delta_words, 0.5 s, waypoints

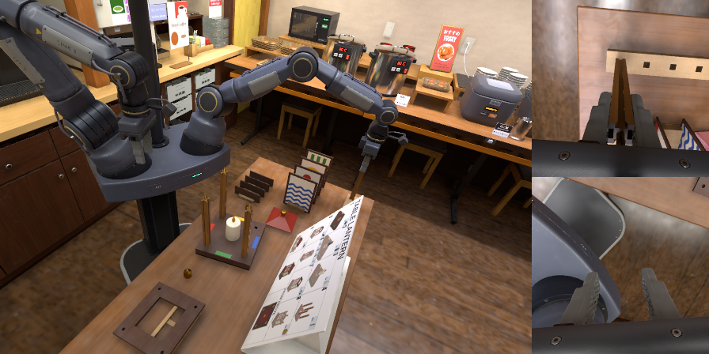R -279 460 650, 1 100 0, -6 0 -100, 42. L 437 585 872, 0 100 0, -46 0 -89, 18. Base. Camera 772, 7 61 79, 99 -11 0

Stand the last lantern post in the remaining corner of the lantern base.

R right 0 L left 3 up 40 near 3 tipaway 0 close 18 B500500500
